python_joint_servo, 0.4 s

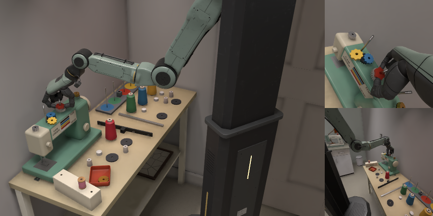R joints -47 20 80 5 -64 -16, 490 485 236, 7 -5 -100, 49 87 -1, 19, tips 22 30 128, 23 83 130, 8 54 77, -14 51 68. Torso joints 841. Base. Camera -918 764 1102, 74 -41 -54, -48 -88 0
arm.servo_j([-0.825, 0.350, 1.393, 0.080, -1.109, -0.280])
arm.gripper.move(0.019)
arm.move_thumb(0.022, 0.030, 0.128)
arm.move_index(0.023, 0.083, 0.130)
arm.move_middle(0.008, 0.054, 0.077)
arm.move_ring(-0.014, 0.051, 0.068)
torso.move(0.841)
base.move(0.000, 0.000, 0.000)

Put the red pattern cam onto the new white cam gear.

arm.servo_j([-0.825, 0.348, 1.394, 0.079, -1.109, -0.280])
arm.gripper.move(0.022)
arm.move_thumb(0.022, 0.028, 0.128)
arm.move_index(0.023, 0.084, 0.130)
arm.move_middle(0.008, 0.054, 0.076)
